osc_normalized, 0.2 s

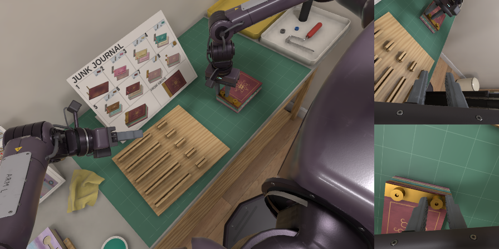R 473 -235 57, 0 0 -100, 97 25 0, 27. L 496 133 250, -32 -76 -57, -71 -21 67, 26. Base. Camera 118 250 831, 41 -33 -85, -77 -63 -13

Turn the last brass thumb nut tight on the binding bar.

[-0.005, -0.003, -0.002, 0.002, 0.005, 0.626, 0.51, 0.000, 0.000, 0.000, 0.000, 0.000, 0.000, 0.52, 0.000, 0.000, 0.000]
